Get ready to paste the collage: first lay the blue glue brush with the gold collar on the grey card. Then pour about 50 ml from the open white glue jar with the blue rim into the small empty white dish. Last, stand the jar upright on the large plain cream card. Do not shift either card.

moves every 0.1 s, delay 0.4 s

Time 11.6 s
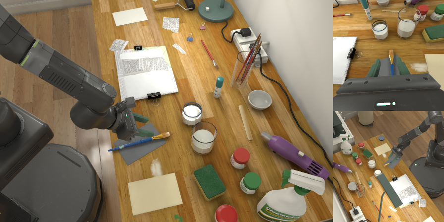C555 R485701375567570524532501405057e399579374

R518498512501500495500
R510498507501500497500
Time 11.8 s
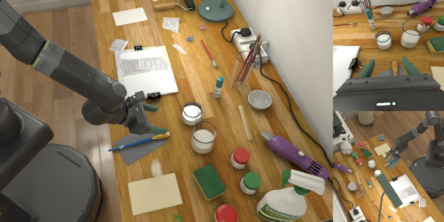C555 R495700381572564527534501406084e404582374

R505499504501500498500
R503499502
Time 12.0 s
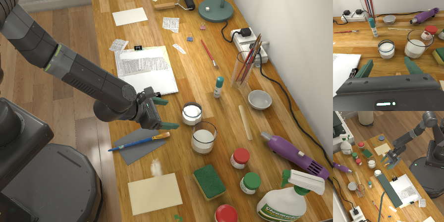C555 R504699386576558529535501406090e409585375

R501499501500500499503
hold
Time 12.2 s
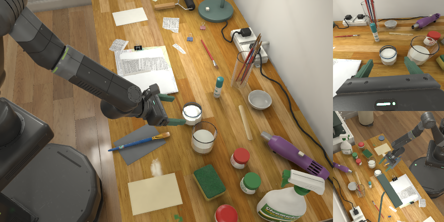C555 R508699389578555529535500406090e411587375

R499500500
hold
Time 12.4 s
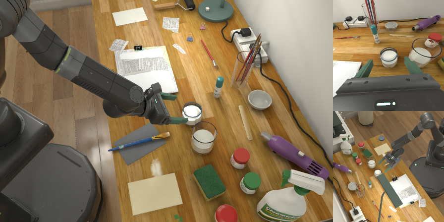C555 R509699390579554530535500406090e412587375

hold
hold
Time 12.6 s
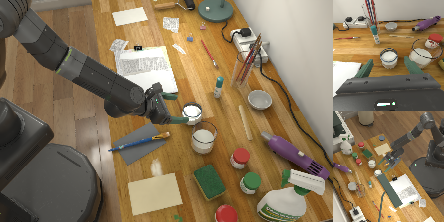C555 R510699390579553530535500406090e413587375

hold
R502502501
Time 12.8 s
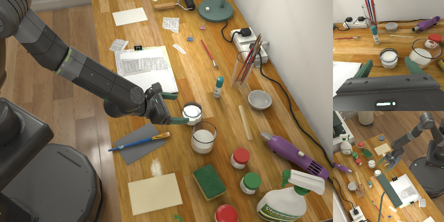C555 R510699390579553530535500406093e413588375

R506507503
R512514505
R515518506
R515518506
